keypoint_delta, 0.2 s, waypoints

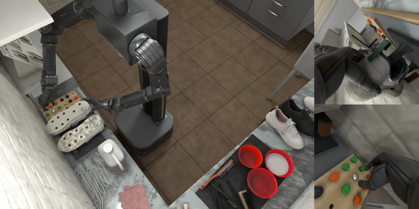R -656 1201 654, 1 100 0, -66 1 -75, 17, tips 13 19 104, 13 60 105, 5 36 62, -8 34 55, -18 33 50. L -426 1146 609, -78 -7 -62, 62 0 -78, 66, tips 13 7 104, 18 -70 106, 4 -74 106, -10 -75 103, -23 -71 92. Base. Camera 1271, 0 87 49, 100 0 0

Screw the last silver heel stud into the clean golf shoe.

R501501501502500502496499495t500500500i500499500m500500500r500500500l500500499 L500500500490499512509499488t497467502i500520497m501515497r500505500l500503501 B500500500
